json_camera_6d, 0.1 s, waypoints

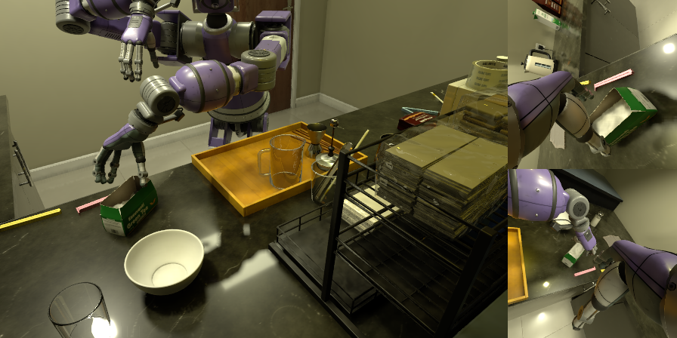R -294 -271 943, 2 85 53, -21 53 -82, 96, tips 15 -12 123, 21 106 124, 4 106 125, -13 107 122. L -307 25 821, -4 100 9, 94 7 -34, 90, tips 15 7 124, 21 -96 127, 4 -100 125, -12 -101 122. Camera 560, -2 -85 -53
{"right": {"position": [-0.294, -0.271, 0.943], "rotation": [0.976, 0.097, -0.193, -0.215, 0.525, -0.823], "gripper": 0.096, "thumb": [0.015, -0.012, 0.123], "index": [0.021, 0.106, 0.124], "middle": [0.004, 0.106, 0.125], "ring": [-0.013, 0.107, 0.122]}, "left": {"position": [-0.307, 0.025, 0.821], "rotation": [0.345, -0.067, 0.936, 0.938, 0.071, -0.340], "gripper": 0.090, "thumb": [0.015, 0.007, 0.124], "index": [0.021, -0.096, 0.127], "middle": [0.004, -0.100, 0.125], "ring": [-0.012, -0.101, 0.122]}}

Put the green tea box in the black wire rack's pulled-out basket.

{"right": {"position": [-0.294, -0.271, 0.943], "rotation": [0.976, 0.097, -0.193, -0.215, 0.525, -0.823], "gripper": 0.096, "thumb": [0.015, -0.012, 0.123], "index": [0.021, 0.106, 0.124], "middle": [0.004, 0.106, 0.125], "ring": [-0.013, 0.107, 0.122]}, "left": {"position": [-0.307, 0.031, 0.825], "rotation": [0.344, -0.067, 0.937, 0.938, 0.071, -0.340], "gripper": 0.090, "thumb": [0.015, 0.007, 0.124], "index": [0.021, -0.102, 0.125], "middle": [0.004, -0.101, 0.125], "ring": [-0.012, -0.101, 0.122]}}
